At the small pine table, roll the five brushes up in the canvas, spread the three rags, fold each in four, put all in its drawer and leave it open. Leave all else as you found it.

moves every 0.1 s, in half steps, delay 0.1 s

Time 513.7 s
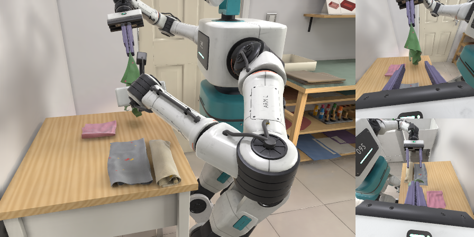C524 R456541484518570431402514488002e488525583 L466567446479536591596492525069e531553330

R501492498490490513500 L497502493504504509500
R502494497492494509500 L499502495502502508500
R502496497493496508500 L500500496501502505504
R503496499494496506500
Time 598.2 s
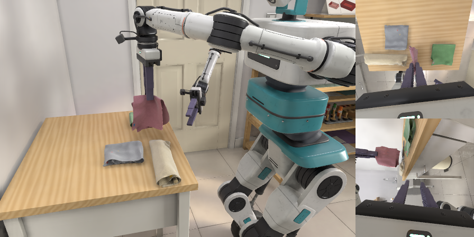C524 R511618507473525407514597522039e557539602 L474576464500600500465500594008e528514413

R489556449485502493500
R487552448487502494500
R489542453489502495500
R491532464492502498500e475546468
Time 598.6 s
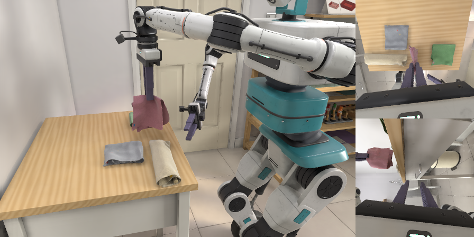C524 R509629498472515405518598511039e546556594 L474576464500600500465500594008e528514413

R493520477497500498500
R497510489498500499500
hold
R500500500
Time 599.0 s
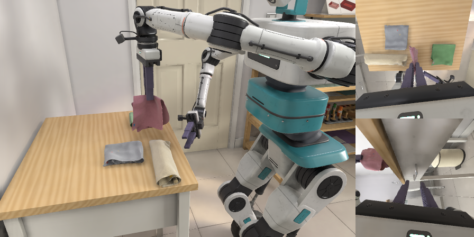C524 R508635491472510405520598505039e543563589 L474576464500600500465500594008e528514413

hold
hold
hold
R489504484500500500503
R479508466501500503495
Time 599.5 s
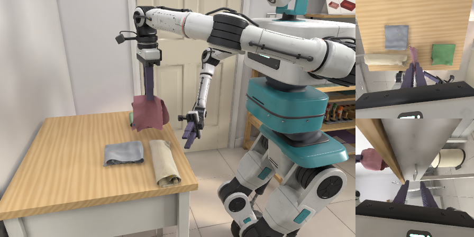C524 R508635491471510405520598504039e543563589 L474576464500600500465500594008e528514413

R471510455500500504500
R472510450500500504496
R476508455
R483504466499500502497
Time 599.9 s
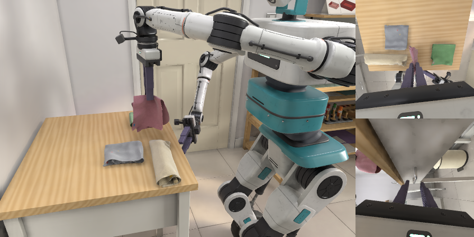C524 R502637481471509405517598504034e539569584 L474576464500600500465500594008e528514413

R488504474
R489502475500502500496
R491502480
R496502488501500498496
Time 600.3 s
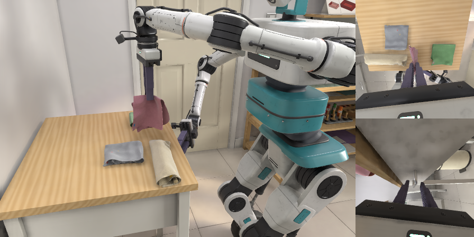C524 R499638475471508405517599503037e537572580 L474576464500600500465500594008e528514413

R499502495501500498496
R499500497500500500500
hold
hold
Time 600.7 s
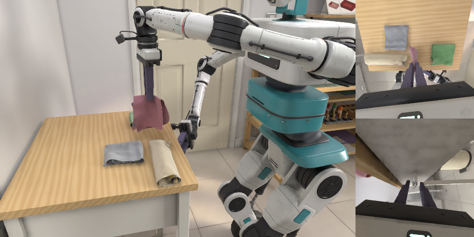C524 R498638473471509405517598504034e536573579 L474576464500600500465500594008e528514413

R502500501500500500496
hold
R500500500500500500496
hold
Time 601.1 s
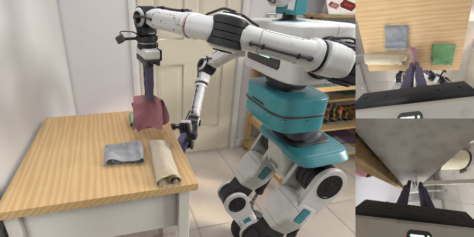C524 R498638473471509405517598504026e537573579 L474576464500600500465500594008e528514413

R500500500500500500496
hold
R500500500500500500496
hold
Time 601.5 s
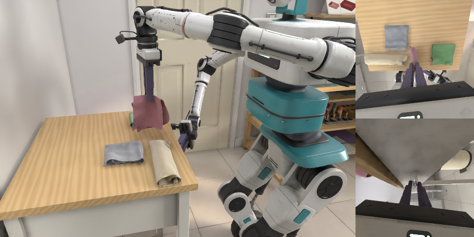C524 R498638473471509405517598504018e537573579 L474576464500600500465500594008e528514413

R500500500500500500496
hold
R500500500500500500497
hold
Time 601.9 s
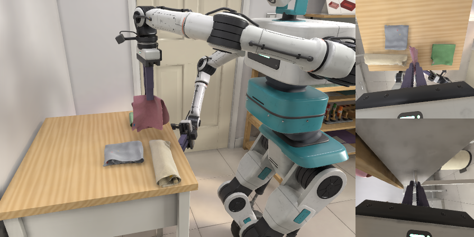C524 R498638473471509405517598504010e537573579 L474576464500600500465500594008e528514413

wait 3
R503500502
R510500503
R520498505e501496505
R526498507
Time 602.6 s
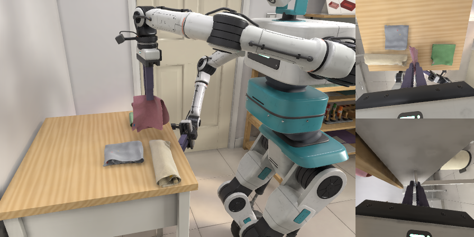C524 R499638473471509405517598504010e537573579 L474576464500600500465500594008e528514413

R531498507
R533500508
R535498507
R539500509500498500500
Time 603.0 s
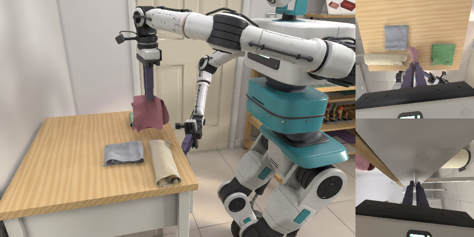C524 R505638474471509405517598504010e539572581 L474576464500600500465500594008e528515413

R545498511498496499500
R549498511497494501500
R554498512497494501500
R557498511498492499500
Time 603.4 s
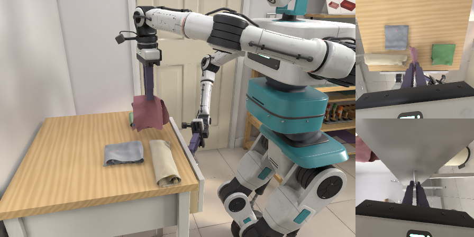C524 R512638476472509405517598504010e542572584 L474576464500600500465500594008e528515413

R558498512498492499500
R557498511497492501500e506494506
R552498511498492499500
R549498508498492499500
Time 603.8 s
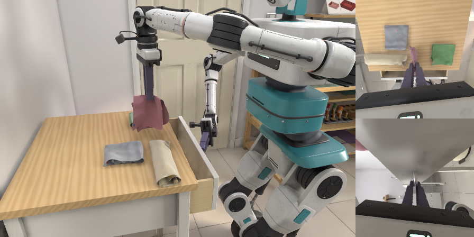C524 R525638479476508403517598504010e545571586 L474576464500600500465500594008e528514413

R547498507497492501500
R546498509497492501500
R544498508498492499500
R543498507498492499500
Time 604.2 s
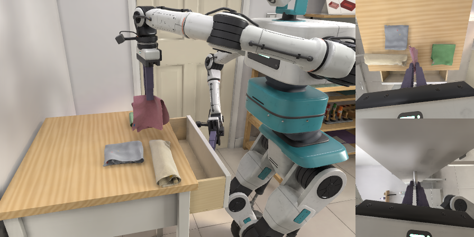C524 R535638481480507402517599504010e547570588 L474576464500600500465500594008e528514413

R543498507498492499500
R541498506498492499500
R539498505
R536500506497494501500
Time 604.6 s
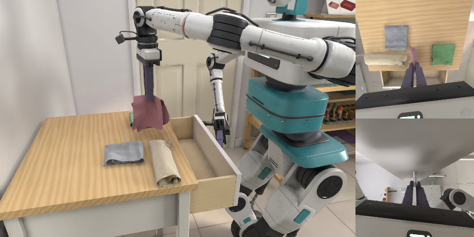C524 R544638483484507402517598504010e549570589 L474576464500600500465500594008e528514413

R535498505497492501500
R533498504
R531498503498494499500e497500498
R531498503498494499500
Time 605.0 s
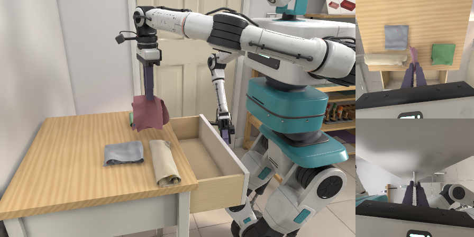C524 R551638485486506401517598504010e551570590 L474576464500600500465500594008e528514413

R527498502
R528498503498494499500
R527498502
R522498502
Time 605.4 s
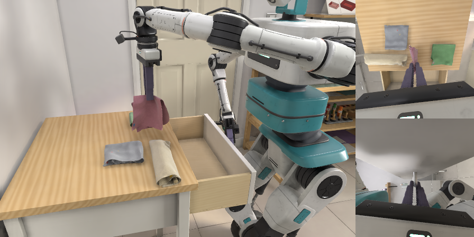C524 R556638486488506401517598504010e552570590 L474576464500600500465500594008e528514413

R519498500497496501500
R513498498
R507500497498496499500
hold
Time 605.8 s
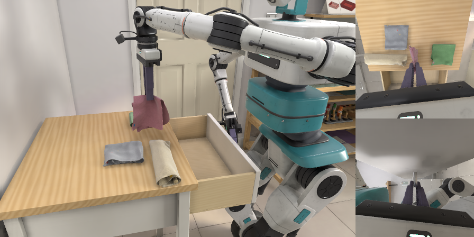C524 R560638487489506401517599504010e553570590 L474576464500600500465500594008e528514413

hold
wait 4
B497500500
B487500500
B477500500
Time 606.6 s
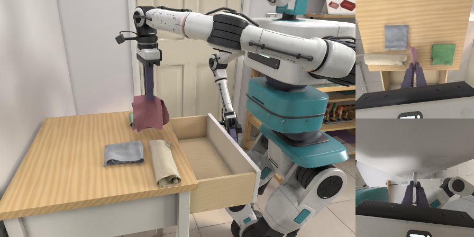C524 R560638487490506401517598504010e553570590 L474576464500600500465500594008e529514413

B475500500
B486500500
hold
hold
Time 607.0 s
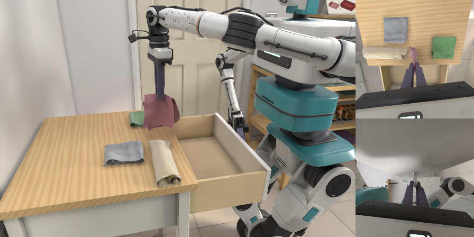C524 R569638489490506401517598504010e561570592 L483575467499600500465500594008e537514415

hold
hold
hold
hold
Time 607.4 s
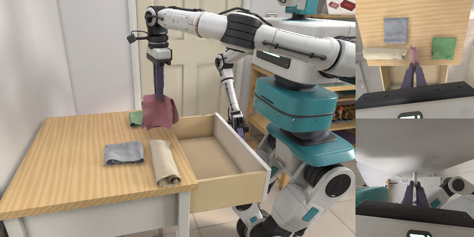C524 R569638489490506401517598504010e561570592 L482576466500600500465500594008e537514415

R500500500500500500500
hold
hold
hold
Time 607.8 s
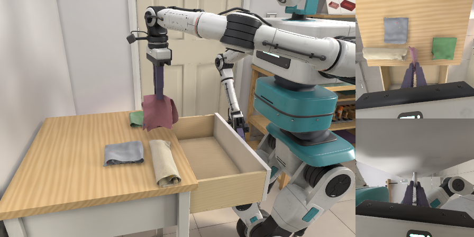C524 R569638489490506401517598504010e561570592 L482576466500600500465500594008e537514415

hold
hold
hold
hold
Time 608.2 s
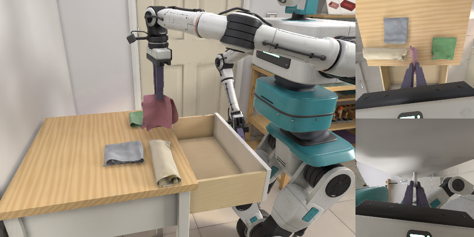C524 R569638489490506401517598504010e561570592 L482576466500600500465500594008e537514415

hold
hold
hold
hold
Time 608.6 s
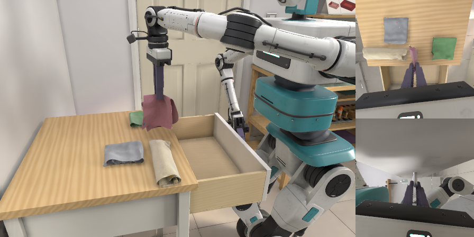C524 R569638489490506401517598504010e561570592 L482576466500600500465500594008e537514415

hold
R500500500500500500516
hold
hold
hold
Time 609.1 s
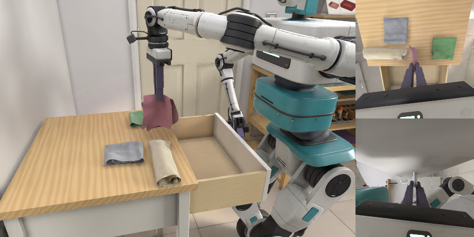C524 R569638489490506401517598504018e561570592 L482576466500600500465500594008e537514415

hold
R501500510
R504500521500500500503
R508498540
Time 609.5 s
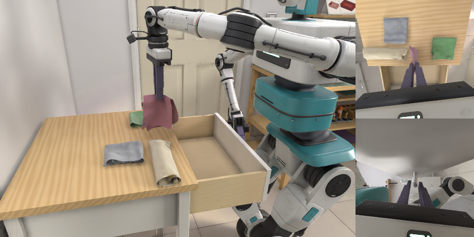C524 R569638489490506401517598504026e561569592 L482576466500600500465500594008e537514415

R510496557
R507498565
R504496563500500500503
R499488556
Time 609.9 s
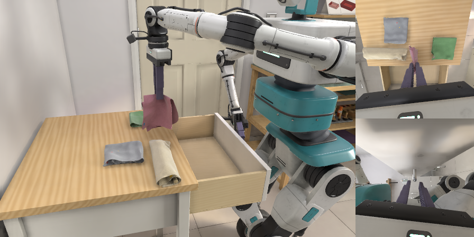C524 R571638499490506401517598504029e563565595 L482576466500600500465500594008e537514415

R495478546498500499505
R491462541
R490444540501502498503
R491432534502502497500
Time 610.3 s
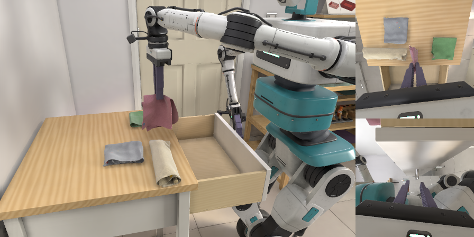C524 R570633512490506401518598504037e565557599 L482576466500600500465500594008e537514415

R492426528502502497500
R490428520501504498500
R487434511501504498500
R471436501503504499500
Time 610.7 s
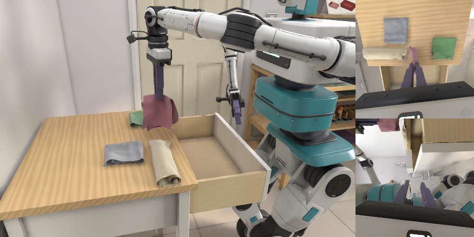C524 R568617519488509401520598506040e569539604 L482576466500600500465500594008e537514415

R453434493506506501500
R437438488507506504500e537430501
R428444487509506505500
R426460488510506506500
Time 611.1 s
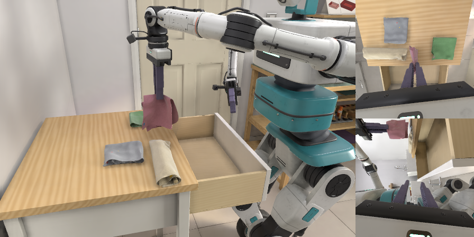C524 R558603517484514402519598510040e576522605 L482576466500600500465500594008e537514415

R429474490510506506500
R428484491512506507500
R426490495516504508500
R426492495520500510500
